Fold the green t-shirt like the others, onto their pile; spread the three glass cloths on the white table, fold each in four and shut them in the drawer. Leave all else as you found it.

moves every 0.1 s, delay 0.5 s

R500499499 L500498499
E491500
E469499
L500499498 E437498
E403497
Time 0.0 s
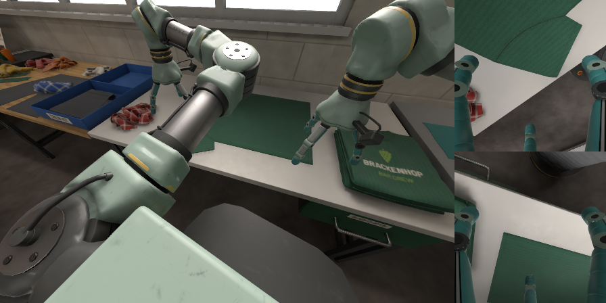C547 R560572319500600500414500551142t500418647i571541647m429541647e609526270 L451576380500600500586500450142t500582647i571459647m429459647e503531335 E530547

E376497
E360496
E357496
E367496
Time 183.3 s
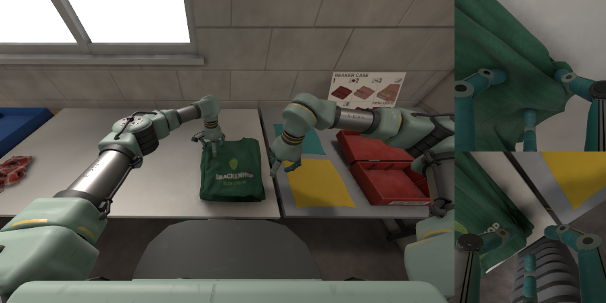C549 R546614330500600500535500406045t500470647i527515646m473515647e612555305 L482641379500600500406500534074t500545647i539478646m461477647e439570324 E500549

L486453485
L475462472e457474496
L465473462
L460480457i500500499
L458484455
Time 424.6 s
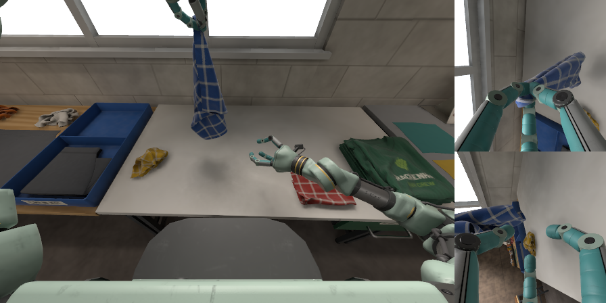C548 R530610348435534568484581444050t500467647i529516646m471516646e627595269 L483519374524576560553542426000t500505648i504496648m492493649e414504306 E500549

hold
hold
hold
hold
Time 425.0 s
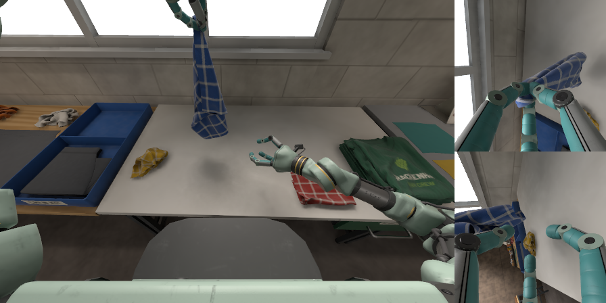C548 R530610348435534568484581444050t500467647i529516646m471516646e627595269 L483519374524576560553542426000t500505648i504496648m492493649e414504306 E500549

hold
hold
hold
hold
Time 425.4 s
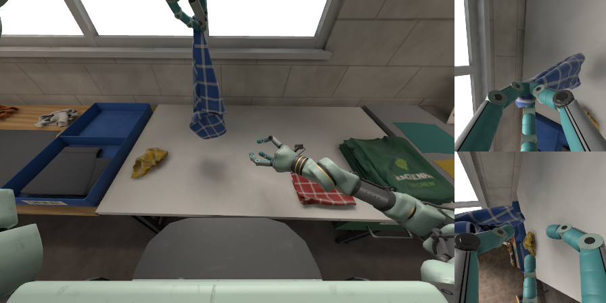C548 R530610348435534568484581444050t500467647i529516646m471516646e627595269 L483519374524576560553542426000t500505648i504496648m492493649e414504306 E500549

hold
hold
hold
hold
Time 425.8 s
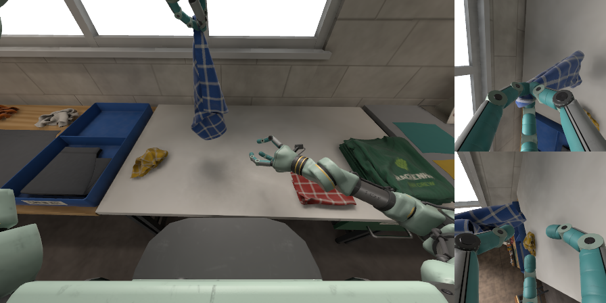C548 R530610348435534568484581444050t500467647i529516646m471516646e627595269 L483519374524576560553542426000t500505648i504496648m492493649e414504306 E500549

hold
R499499499500499500500 L499499498500502503500
R499499499500498500500e500500501 L499499498501506505500
R500499499500497500500e501499500 L499499497503511509500
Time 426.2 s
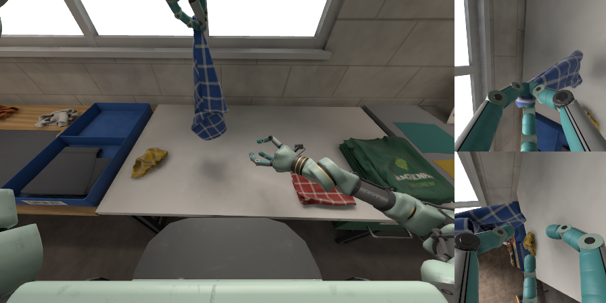C548 R530610348435534568484581444050t500467647i529516646m471516646e627595269 L483519374524576560553542426000t500505648i504496648m492493649e414504306 E500549

R501499499500496500500e501498500 L499499497504515512500
R501499498500495500500e502496500 L499498496505517514500
R500498498500495500500e503494501 L499498496505518515500
R500498499500495500500e503493502 L499499496505518516500
